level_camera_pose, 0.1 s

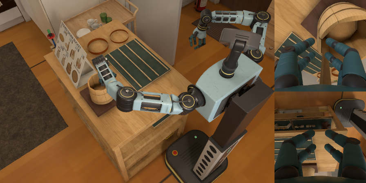R 343 1122 1140, -15 98 -10, 58 0 -82, 20, tips 19 -19 130, 19 18 130, -19 18 130, -19 -18 130. L -230 1137 870, 7 98 17, -99 6 9, 22, tips 19 19 131, 19 -19 131, -19 -19 131, -19 19 131. Base. Camera 1328, -4 82 57, 100 5 0
R586780535485598490558500418020t500500500i500500500m500500500r500500500 L443784467507598517401506509022t500500500i500500500m500500500r500500500 B500500500

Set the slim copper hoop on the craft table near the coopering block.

R581783537487599491558501419015t500501500i500498500m500498500r500502500 L443770467508599515402505519022t500501500i500499500r500501500
